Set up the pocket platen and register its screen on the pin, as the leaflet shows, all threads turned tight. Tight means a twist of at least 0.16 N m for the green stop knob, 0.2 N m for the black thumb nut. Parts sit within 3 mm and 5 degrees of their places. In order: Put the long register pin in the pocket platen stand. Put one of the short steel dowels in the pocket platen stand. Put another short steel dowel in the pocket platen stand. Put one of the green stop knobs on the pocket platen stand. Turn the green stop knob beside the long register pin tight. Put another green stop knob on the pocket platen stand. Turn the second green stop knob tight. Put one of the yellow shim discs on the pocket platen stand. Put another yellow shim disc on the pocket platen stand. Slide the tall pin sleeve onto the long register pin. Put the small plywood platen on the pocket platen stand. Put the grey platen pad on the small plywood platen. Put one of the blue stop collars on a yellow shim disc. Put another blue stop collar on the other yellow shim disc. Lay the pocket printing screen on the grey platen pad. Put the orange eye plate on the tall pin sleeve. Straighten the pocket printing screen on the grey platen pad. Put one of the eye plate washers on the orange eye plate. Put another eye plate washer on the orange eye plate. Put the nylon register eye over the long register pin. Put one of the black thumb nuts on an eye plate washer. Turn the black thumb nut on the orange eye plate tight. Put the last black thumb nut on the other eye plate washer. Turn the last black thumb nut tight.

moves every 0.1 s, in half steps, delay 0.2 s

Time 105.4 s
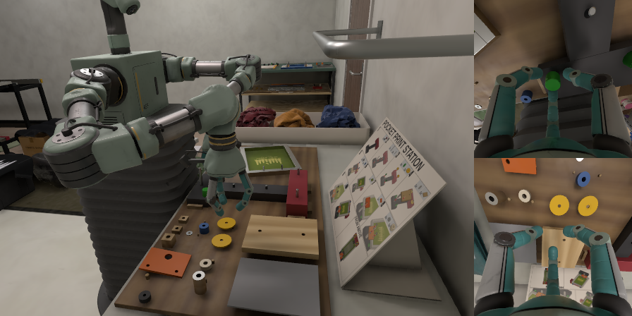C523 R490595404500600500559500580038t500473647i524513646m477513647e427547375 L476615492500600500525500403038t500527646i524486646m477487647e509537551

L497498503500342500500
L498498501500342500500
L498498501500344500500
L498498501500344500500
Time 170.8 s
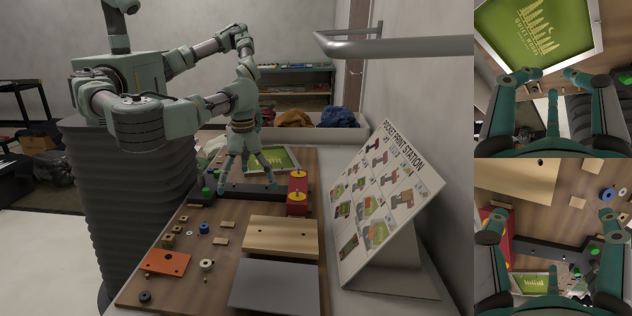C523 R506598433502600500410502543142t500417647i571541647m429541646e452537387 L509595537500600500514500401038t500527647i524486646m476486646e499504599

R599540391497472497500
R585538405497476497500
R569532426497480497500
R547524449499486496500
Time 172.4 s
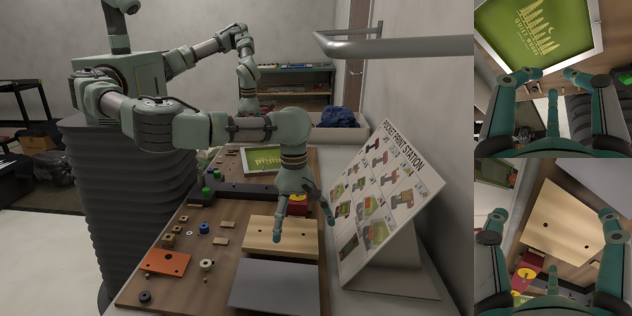C523 R531609406505600499402505521142t500418647i571541647m429541646e459540393 L509595537500600500514500401038t500527647i524486646m476486646e499504599

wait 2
Rt500498499i501501499m499501499
Rt500491495i508504496m492504496
Rt500482488i516509489m484509489
Rt500476483i521512485m479512485
Rt500481485i517510486m483510486
Rt500491491
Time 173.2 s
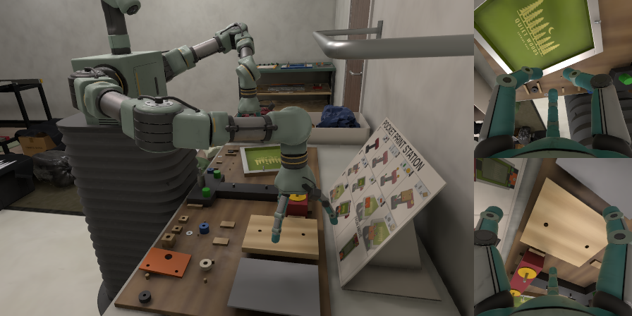C523 R531608406505600499402505521142t500405639i582547640m418547640e459540393 L509595537500600500514500401038t500527647i524486646m476486646e499504599

hold
hold
hold
R496504501t500506506i492495506m508495506
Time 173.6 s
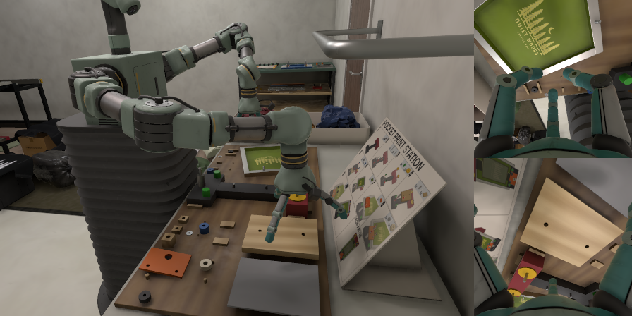C523 R531608406505600499402505521142t500393628i595555629m406554629e459540393 L509595537500600500514500401038t500527647i524486646m476486646e499504599

R497514503i488493509m511494508
R499530503i490494507m505497503
R499544503t500506505i497498501m503498502
R501550502t500501501i498499502m502499502
R500550500t500504502i493496504m507496505
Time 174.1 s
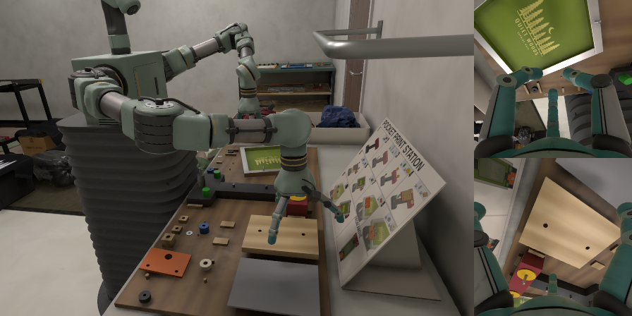C523 R531611406505600499402505521142t500398634i585549637m414550635e459542394 L509595537500600500514500401038t500527647i524486646m476486646e499504599

R500538500t500504503i497499502m503498503
R498524501t500512508i492495506m509495506
R499510503t500511507i492496506m510494507
R497504503t500511507i491495507m510494507
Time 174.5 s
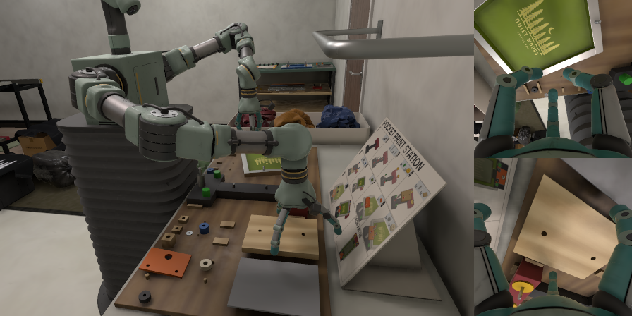C523 R531619406505600499402505521142t500404637i581547639m418547639e460546395 L509595537500600500514500401038t500527647i524486646m476486646e499504599

Rt500509504i501501499m499501499
Rt500500499i493496503m507497503
Rt500504500i483491506m516492506
Rt500512503i472485509m527485509
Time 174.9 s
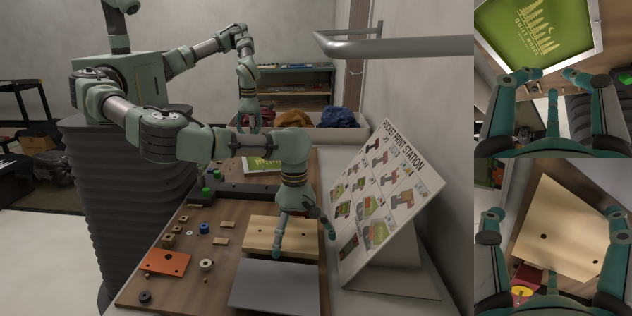C523 R531620406505600499402505521142t500418646i578544642m422544642e460547396 L508595537500600500514500401038t500527647i524486646m476486646e499504599

R498498501t500515505i469484509m530484509
Rt500511503m530486508
Ri470489507
Rt500502500m530491507
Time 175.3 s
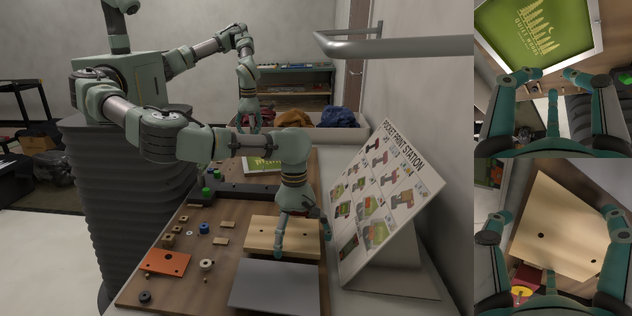C523 R531620406505600499402505521142t500429648i576536644m424536644e460547396 L508595537500600500514500401038t500527647i524486646m476486646e499504599

Rt500501500m530491507
Ri470491507
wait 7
R500496500
R500488500
R500470500
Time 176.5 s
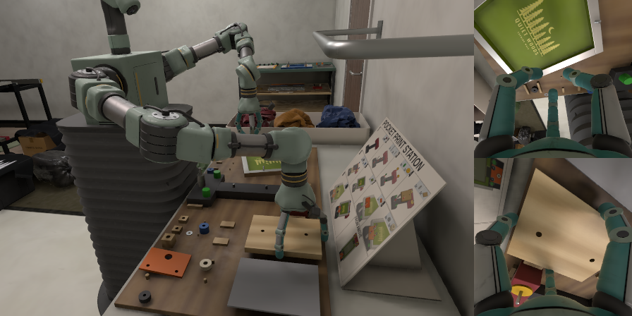C523 R531620406505600499402505521140t500433649i576535645m424535645e460547396 L508595537500600500514500401038t500527647i524486646m476486646e499504599

R498448501
R496422506500500500500m530493506
R492402514i470494506
R487400535t500502500
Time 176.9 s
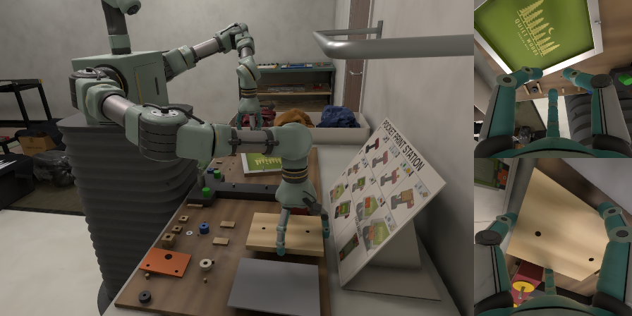C523 R532614406505600499402505521139t500432649i576533645m424533645e459543394 L509595537500600500514500401038t500527647i524486646m476486646e499504599

R479408559
R470430592i470494507m529494507
R461450621
R452470643
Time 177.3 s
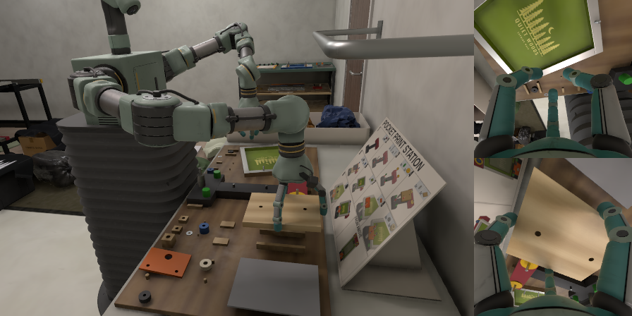C523 R529601413505600499402505521139t500432648i576533645m424533645e459536393 L509595537500600500514500401038t500527647i524486646m476486646e499504599

R448484655
R446496660
R444504661
R447512658
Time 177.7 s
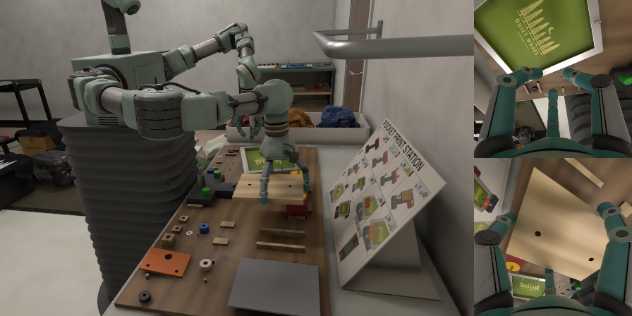C523 R522598436505600498402505521139t500432648i575533645m424533645e462535396 L509595537500600500514500401038t500527647i524486646m476486646e499504599

R449516646
R458518624e542532557
R464518600
R476516568
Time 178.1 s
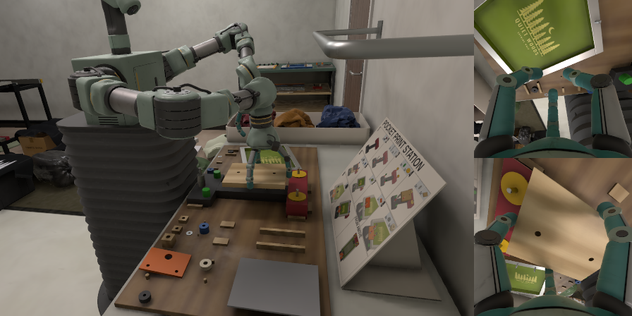C523 R515600459505600498402505521139t500432648i575533645m424533645e469538404 L509595537500600500514500401038t500527647i524486646m476486646e499504599

R484510542
hold
R495500508t500502501i470495507
hold
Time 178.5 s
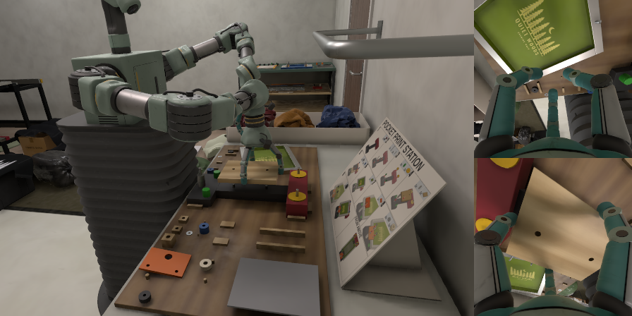C523 R512603468505600499402505521139t500432648i575533645m424533645e472541409 L509595537500600500514500401038t500527647i524486646m476486646e499504599

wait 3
Rm530494506
R497496499
hold
hold
R497496499m529495506
hold
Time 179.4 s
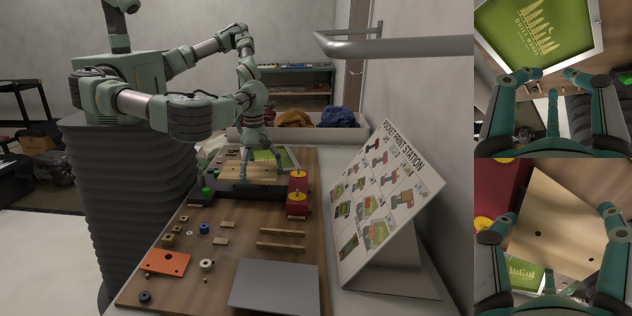C523 R512603468505600499402505521139t500432649i576533645m425533645e472541409 L509595537500600500514500401038t500527647i524486646m476486646e499504599

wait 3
R497502499
R497510499501500502500
R497520499
R496528499
R496534501
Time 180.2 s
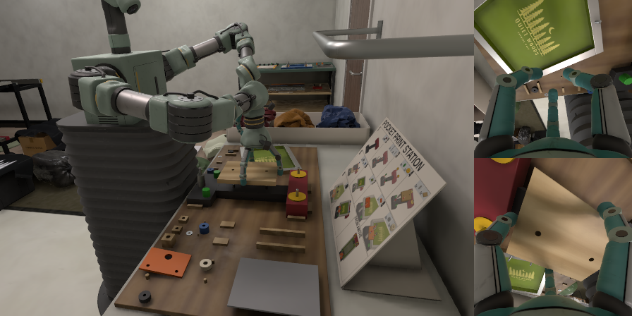C523 R512605468504600499402504521139t500432649i576533645m425533645e472542409 L509595537500600500514500401038t500527647i524486646m476486646e499504599

R496536501m530495506
R498534501
R497532499
R497524499
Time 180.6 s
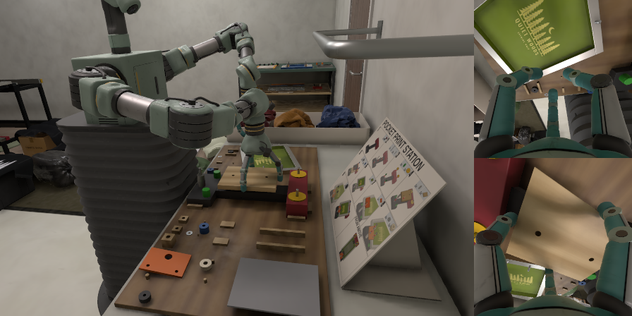C523 R512611468504600499402504521139t500432649i576533645m425533645e471546409 L509595537500600500514500401038t500527647i524486646m476486646e499504599

R497516499
hold
R498502501
hold
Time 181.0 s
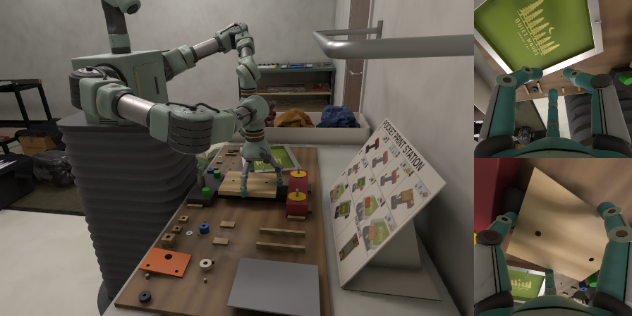C523 R512614468504600499402504521139t500432649i576533645m425533645e471548410 L509595537500600500514500401038t500527647i524486646m476486646e499504599

hold
hold
R497500499
R497504499
R497508499
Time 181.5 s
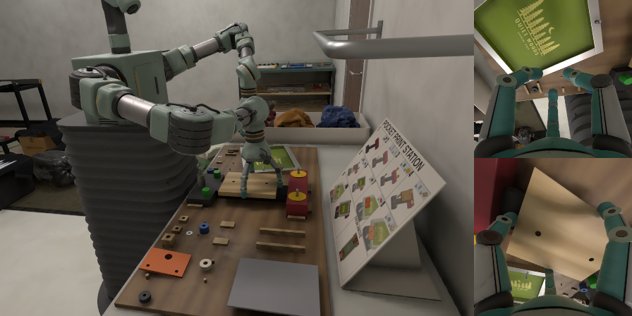C523 R512615468504600499402504521139t500432649i576533645m425533645e471549410 L509595537500600500514500401038t500527647i524486646m476486646e499504599

R497508499t500501501i480492506m520492506
Rt500501500i493499503m507499503
R496502501499500498500t500499500i500501500m499501500
Rt500498500i501502500m499502500
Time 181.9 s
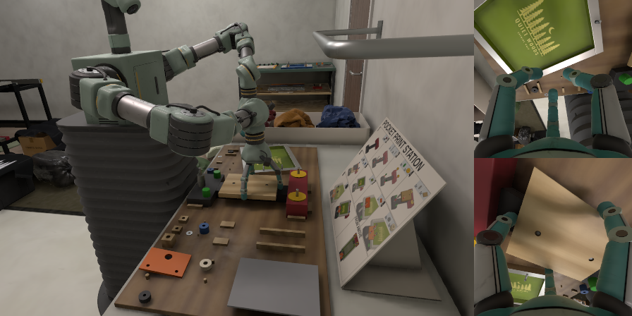C523 R512616468504600499402504521140t500431649i577533645m424533645e471550410 L509595537500600500514500401038t500527647i524486646m476486646e499504599

R496500501499500496500t500496501i502502500m498502500
R496498499498500494500t500496500i502502499m498502499
R496496499499500492500t500484494i506508494m495509495
R497494499498500490500t500481491i508510492m496510495
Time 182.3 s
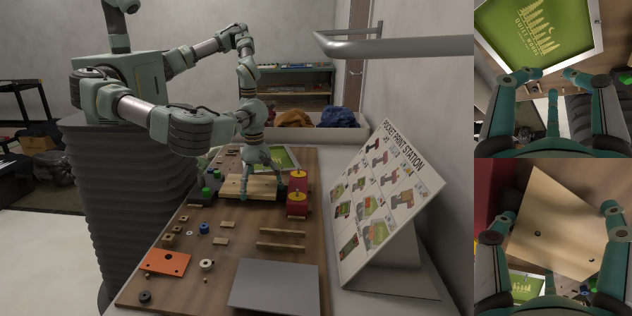C523 R511617468506600498402506521142t500427650i580535644m421535644e471550410 L509595537500600500514500401038t500527647i524486646m476486646e499504599

R496494499498500488500t500484492i502510495m498509496
R496494501498500488500t500492495i498506499
R496494501498500488500t500496497
R498494501498500490500t500496498m501501500
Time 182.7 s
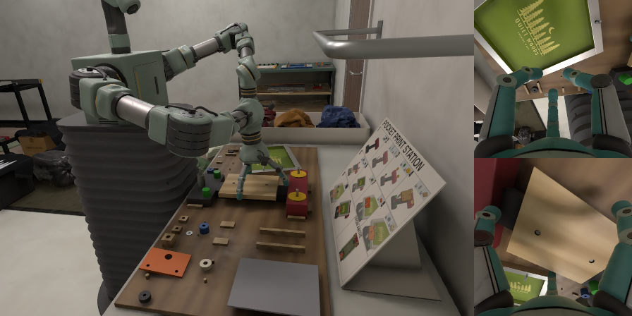C523 R511616468511599497403512521142t500410641i583546638m418546639e470550409 L509595537500600500514500401038t500527647i524486646m476486646e499504599

R497494499497500492500i499500501
R497496499498500494500
hold
hold
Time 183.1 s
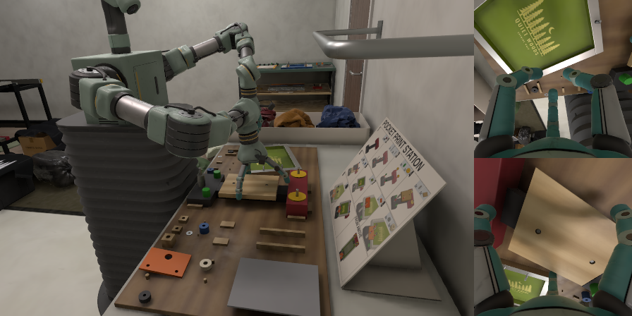C523 R511616468516599496404516521142t500406639i582547639m419546639e470550408 L509595537500600500514500401038t500527647i524486646m476486646e499504599

hold
R498490501
R497480499
R499462492
R499446479t500497498i502502498m497502498
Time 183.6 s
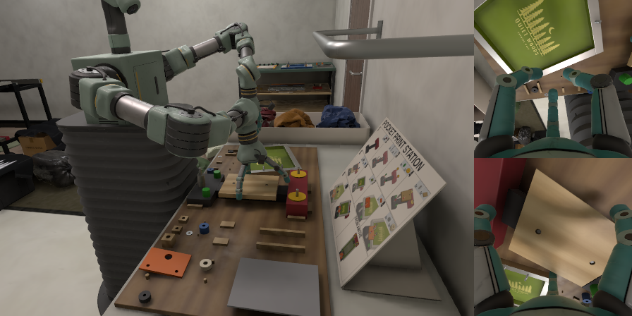C523 R511615468516599496404517521142t500406639i582547639m419547639e470549408 L509595537500600500514500401038t500527647i524486646m476486646e499504599

R500436453501500502500
R502438425501500504500i502501498
R504448394502500506500
R504462371502500506500
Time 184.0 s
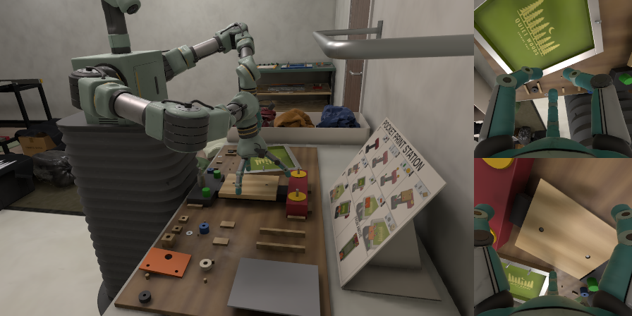C523 R512608464516599496404517521142t500403638i583548638m417548638e467543404 L509595537500600500514500401038t500527647i524486646m476486646e499504599

R505478356503500508500
R504488347501500508500
R504496343501500508500
R504502343501500508500
